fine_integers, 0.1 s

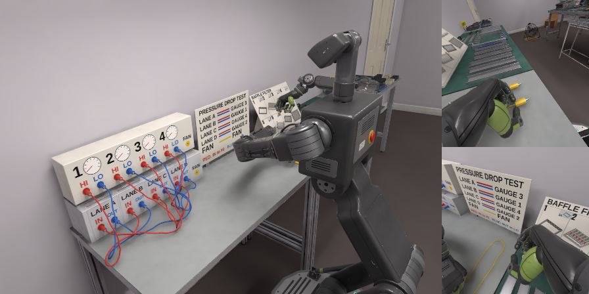R 481 -397 202, -9 50 -86, 98 18 0, 4, tips 18 33 106, 18 61 108, 6 43 74, -10 40 66, -22 39 59. L 316 -250 18, -45 -2 -89, -6 100 1, 4, tips 18 -33 106, 18 -61 107, 7 -44 74, -10 -40 66, -22 -39 60. Base. Camera -333 972 738, 62 -66 -42, -74 -66 -6
48063,-39676,20219,-17256,-20674,-4732,404,1779,3302,10637,1811,6082,10829,615,4330,7402,-1002,4013,6591,-2155,3914,5941,31580,-24978,1845,813,-26735,104,449,1774,-3278,10625,1799,-6103,10747,668,-4351,7393,-992,-4006,6581,-2153,-3920,5955,0,0,0

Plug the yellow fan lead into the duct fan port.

48047,-39691,20227,-17261,-20672,-4716,423,1781,3281,10649,1806,6080,10832,661,4355,7438,-1008,4013,6603,-2083,3945,5852,32130,-25246,1272,976,-26718,190,465,1699,-3265,10604,1760,-6114,10749,666,-4357,7365,-992,-4006,6587,-2134,-3922,5964,-5,0,-1
